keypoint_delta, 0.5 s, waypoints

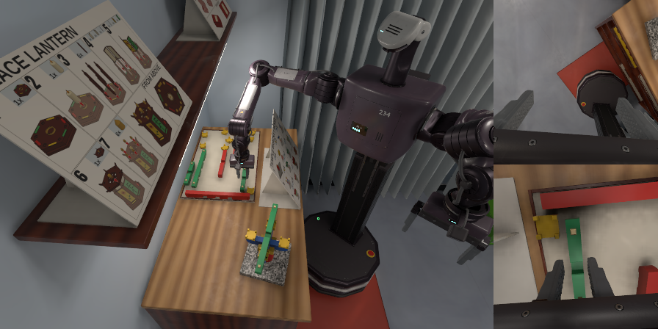R -45 930 887, 0 100 0, -100 0 9, 30. L 418 572 322, 0 100 -1, -71 1 70, 110. Base. Camera 1806, -2 69 72, 100 3 0

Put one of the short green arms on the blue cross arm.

R500533503500501500500501499 L500500500500500500500500500 B500500500
